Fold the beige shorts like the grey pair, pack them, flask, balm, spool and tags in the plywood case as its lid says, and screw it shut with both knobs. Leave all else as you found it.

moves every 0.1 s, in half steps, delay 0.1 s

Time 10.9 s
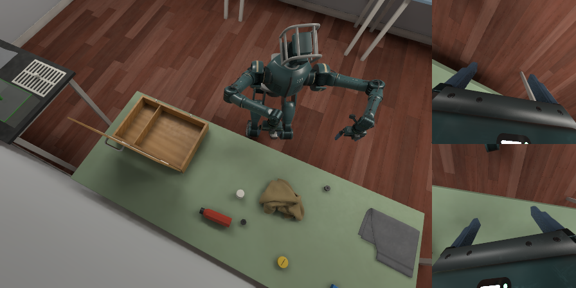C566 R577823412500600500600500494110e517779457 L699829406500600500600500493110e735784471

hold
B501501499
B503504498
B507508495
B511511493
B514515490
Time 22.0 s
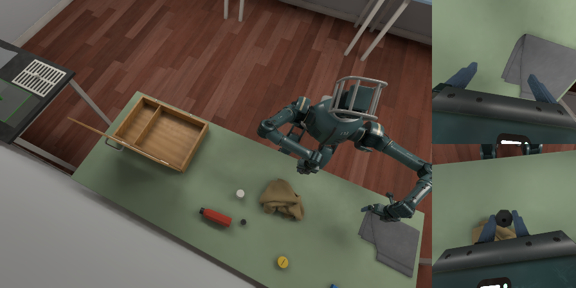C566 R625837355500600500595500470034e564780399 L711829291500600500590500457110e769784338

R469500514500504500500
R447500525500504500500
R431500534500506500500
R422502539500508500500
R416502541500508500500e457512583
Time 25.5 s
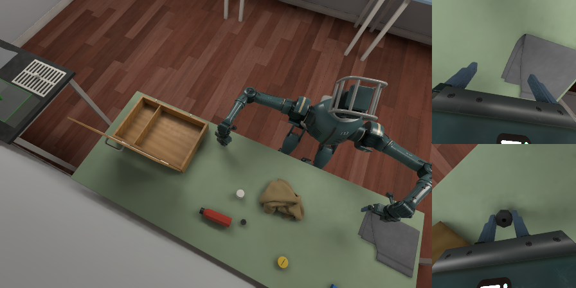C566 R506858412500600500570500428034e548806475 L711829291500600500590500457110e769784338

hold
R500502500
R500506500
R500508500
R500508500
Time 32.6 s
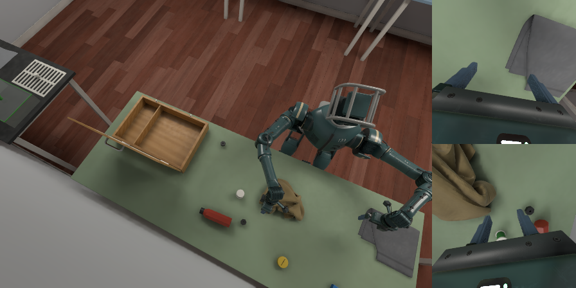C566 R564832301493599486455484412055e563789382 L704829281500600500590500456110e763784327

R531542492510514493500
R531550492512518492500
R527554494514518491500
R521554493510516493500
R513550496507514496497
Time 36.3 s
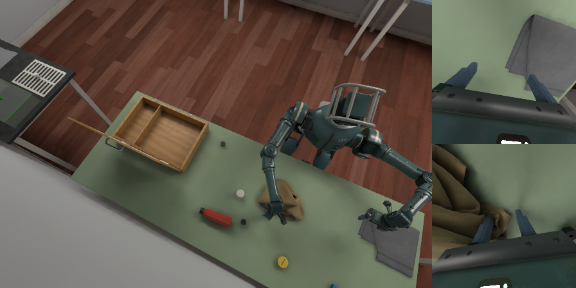C566 R573860298500600501436500423049e570803373 L705829281500600500590500456110e763784327

R497504499498500501460
R498504501498500501460
R498502501498500501465
hold
hold
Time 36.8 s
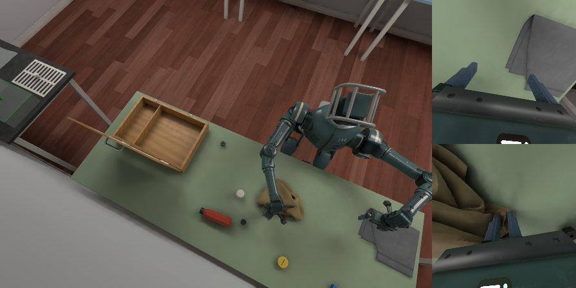C566 R573860298500600500436500423009e570803374 L705829281500600500590500456110e763784327

hold
hold
hold
hold
hold
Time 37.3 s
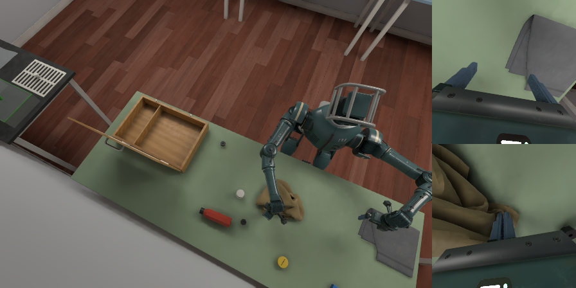C566 R573859298500600500436500423003e570802374 L705829281500600500590500456110e763784327

R497498499 L492500500501504502500
R497486499500498500500 L480498502502506506495
R499470498498496501500 L470498503501510510500
R499456498496496501500 L462496506502514512490
R500448500495494504500 L458496507502516514500
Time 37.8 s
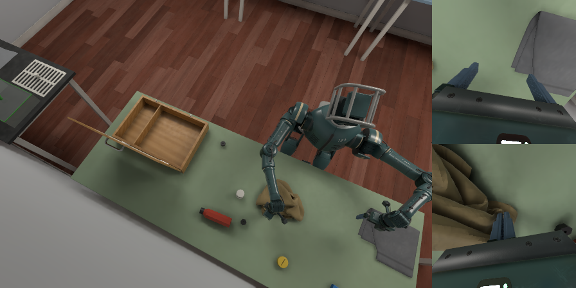C566 R573853298499600498438498422003e569799374 L698829281494600501586506450100e761785326

R500448500495494504500 L456496505502518514497
R499450498495494504500 L458496505500522515500
R499454498495494504500 L461494502496524514496
R500454500493496504500 L463494501492524513500
R500454500491496505500 L463494501490524514497
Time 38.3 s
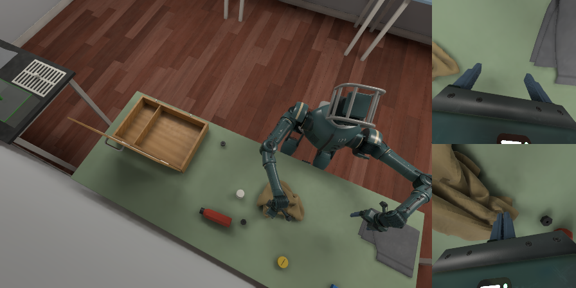C566 R573840298496600493443491419003e568793377 L687827282481598502573515433093e758785323

R500456500491494505500 L463496501490524514500e496494499
R500458500491494505500 L465496501492524513497e495498497
R500456500491496505500 L465494503491526511500e494502495
R503458501492496507500 L467494502489526512496
R503460501492496507500 L467494502490524514500
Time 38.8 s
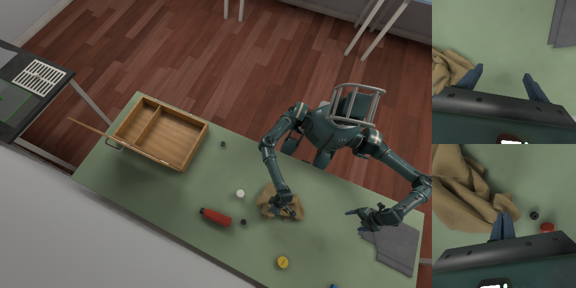C566 R573828298491598484447481417003e565787380 L677826283470595499552515416083e757785323

R503460501491496505500 L467496502492524513497
R503460501491496505500 L469496501491526511500
R503462501491494505500 L469494501491526511497
R504462501491494505500 L471494501490524514500
R505464503492496507500 L471494503490524514496
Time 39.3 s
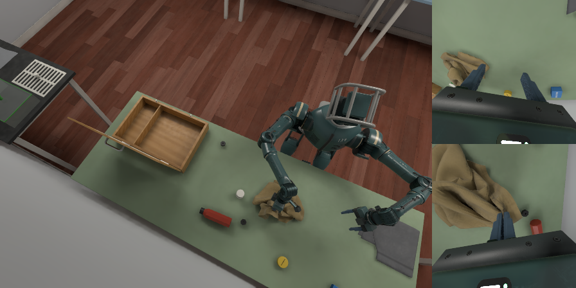C566 R574817298487596475452472417002e564782383 L668824283458591499529512405077e755787321

R505466503492496507500 L473494502492526513500
R505468503491496505500 L473494502492526513497
R505470503491496505500 L476494503491524511500
R505470503491496505500 L478494503489524512497
R503472503493496504500 L482494502491524511500e497502499
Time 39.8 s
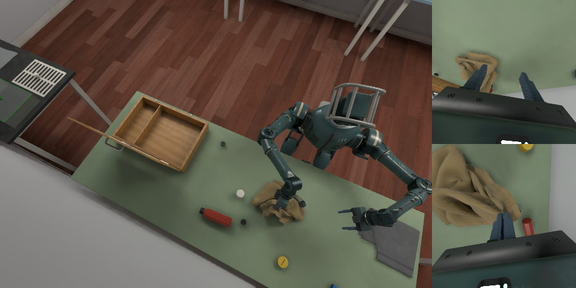C566 R575809299483593467457463418002e563778386 L661823284448586502504505400067e754790320

R503476503493496504500 L485494500493522511500
R505482503495496504500 L488494502494516508500
R505490503497498503500 L492498502495510506500
R503496501 L496500501497506505500
R500498500
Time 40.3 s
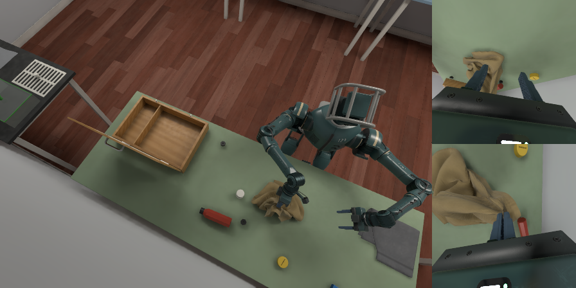C566 R576805299482591463460458418002e562777388 L659822284443582506490500400067e753791319

hold
hold
hold
hold
hold
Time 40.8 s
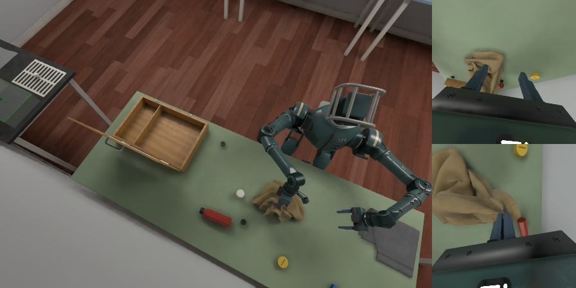C566 R576805299482591463460458418002e562777388 L659822284443582506490500400067e753791319

hold
hold
hold
hold
hold
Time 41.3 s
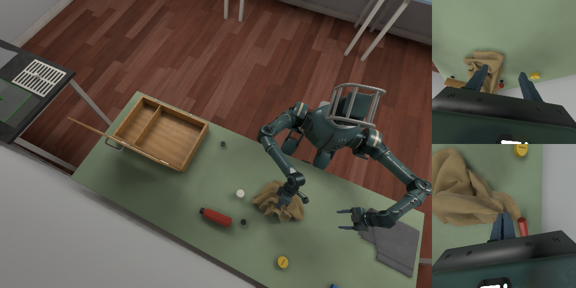C566 R576805299482591463460458418002e562777388 L659822284443582506490500400067e753791319

hold
hold
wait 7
R500490500497500503500 L498498501501500502500
R503480501495498504500 L498498501501500504500
R506466500491498505500 L498496501500502508500
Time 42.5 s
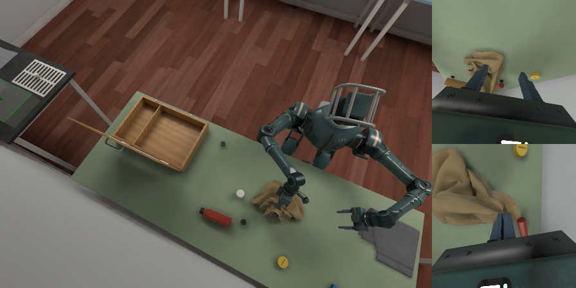C566 R576803299481590461460457419002e562776388 L658822284442581506490500400067e754791319

R508458500489500505500 L498494501502502512500
R511452501487500506500 L496494501502502514500
R513448500487500506500 L496494501503502516503
R511446501487500506500 L496494501503502516500
R511444501485500507500 L496494501503502516500
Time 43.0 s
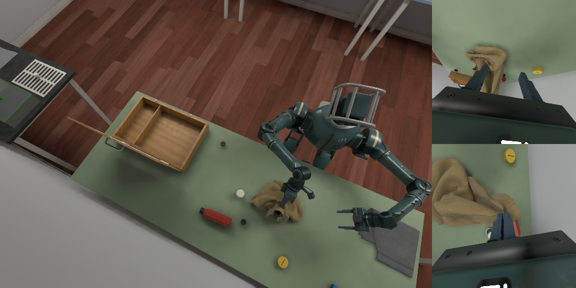C566 R579791299477585452463447424002e564771391 L658820284432573508488501401070e757795320

R511446501485500507500 L497492503501502516500
R511446501485500507500 L497492503501502516500
R513446500487500506500 L496492501503504516500
R513446500487500506500 L496494501503502516503
R511446501485500507500 L498494501503502516500
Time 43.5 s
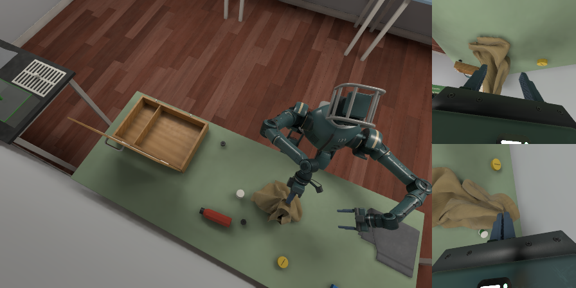C566 R582776300472577442466436431002e566765393 L656818285422562512486501401070e760799321

R511444501485498507500 L498494501503502516504
R511446501485498507500 L496492501503502516500
R511446501485500507500e514474510 L496492501501502516500
R511444501488500508500 L499492503500502515500
R511444501488500508500 L499492503503502516500
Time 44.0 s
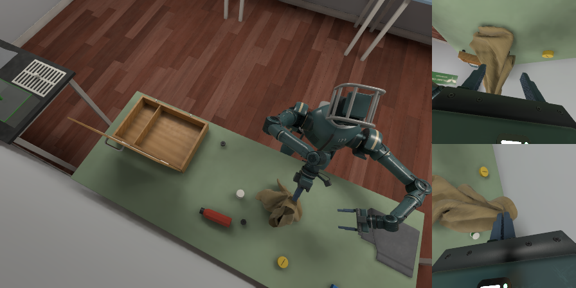C566 R585761300468566433471425440002e570759395 L656816285414549514484500401075e762802322

R511450501487500506500 L496494501502502514500
R509454501487500504500 L497494499502502514503
R507462502489500505500 L498494501501502510500
R506474500493500504500 L501496502500502506500
R504488499
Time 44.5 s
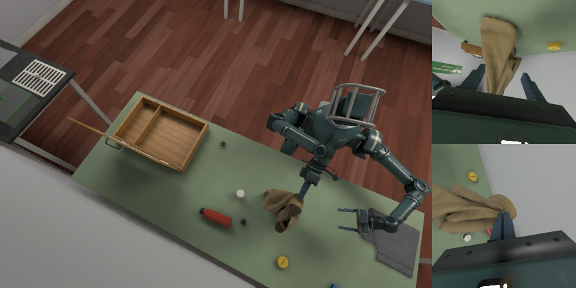C566 R587750300465558426475418448002e573755396 L655815286409539517482500402078e763805323

L500500500501500502500
R501498502 Le501492502
hold
hold
hold
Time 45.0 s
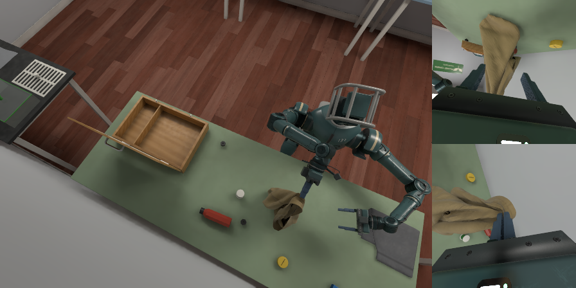C566 R588749300464557426476418448002e573755396 L655815286409538517482500402078e763804323

hold
hold
hold
hold
hold
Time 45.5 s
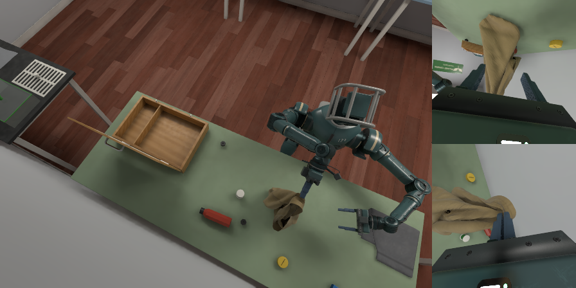C566 R588749300464557426476418448002e573755396 L655815286409538517482500402078e763804323

hold
hold
hold
hold
hold
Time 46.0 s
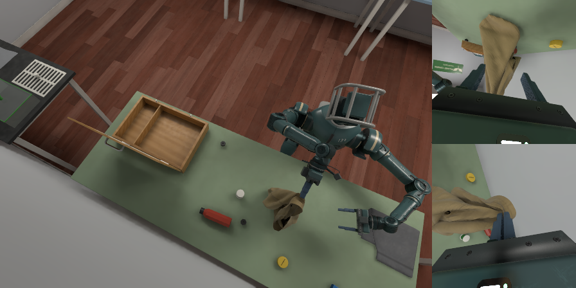C566 R588749300464557426476418448002e573755396 L655815286409538517482500402078e763804323

hold
hold
hold
hold
hold
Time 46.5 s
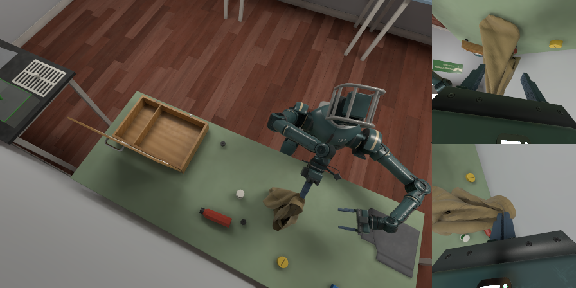C566 R588749300464557426475418448002e573755396 L655815286409538517482500402078e763804323

R500498500
hold
hold
hold
hold
